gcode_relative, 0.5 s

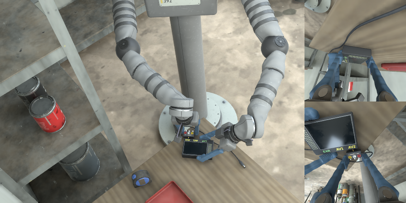R 567 53 18, -24 1 -97, -5 -100 0, 44. L 652 115 22, -3 -70 -71, 100 -5 0, 77. Camera 1356 217 1248, -59 -22 -78, -14 98 -17

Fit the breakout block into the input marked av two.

T1 G91 G1 X10.8 Y-1.7 Z0.8 A-0.4 B-0.4 C0.1 S33.1
T2 G91 G1 X-1.8 Y-1.0 Z-0.9 A0.1 B0.6 C-1.5 S63.2
